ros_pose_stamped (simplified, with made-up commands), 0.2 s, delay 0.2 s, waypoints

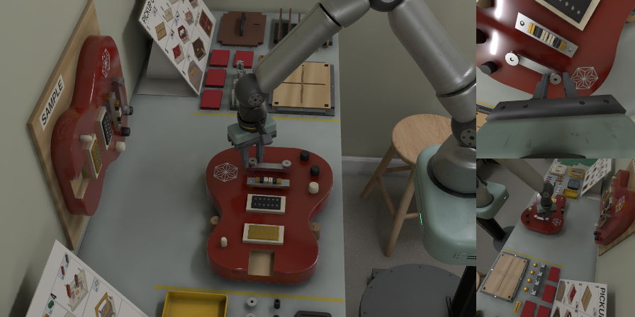R 551 -14 90, -1 0 -100, 85 52 -1, 28. Base. Camera 461 1102 1207, 8 -70 -70, -100 -9 -2
pose: {position: {x: 0.5509, y: -0.0138, z: 0.0900}, orientation: {x: -0.488, y: -0.873, z: 0.002, w: 0.003}}
gripper: {position: 0.0283}
base: {forward: 0.0000, left: 0.0000, turn_left: 0.000}

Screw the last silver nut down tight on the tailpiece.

pose: {position: {x: 0.5513, y: -0.0136, z: 0.0892}, orientation: {x: -0.075, y: -0.997, z: 0.003, w: 0.001}}
base: {forward: -0.0001, left: 0.0007, turn_left: 0.000}
